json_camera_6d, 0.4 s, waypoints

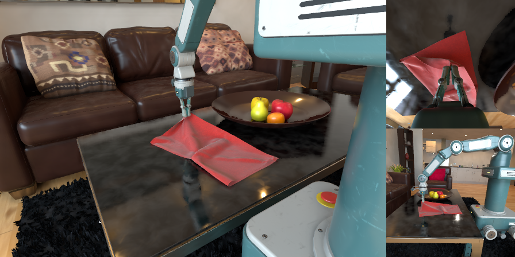R -25 -55 833, 5 92 39, 87 -23 43, 2. Base. Camera 790, -5 -92 -38
{"arm": {"position": [-0.025, -0.055, 0.833], "rotation": [-0.483, -0.320, 0.815, 0.874, -0.231, 0.427], "gripper": 0.002}, "base": [0.000, 0.000, 0.000]}

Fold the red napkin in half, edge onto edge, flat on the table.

{"arm": {"position": [-0.022, -0.027, 0.872], "rotation": [-0.605, -0.365, 0.708, 0.796, -0.288, 0.532], "gripper": 0.004}, "base": [0.000, 0.000, 0.000]}
